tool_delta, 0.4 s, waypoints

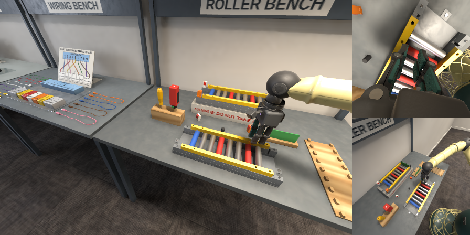R 335 424 422, -1 100 -1, -13 -1 -99, 24. Base. Camera 542, 0 61 80, 100 0 0

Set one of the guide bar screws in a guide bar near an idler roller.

R633423500501500465500 B500500500
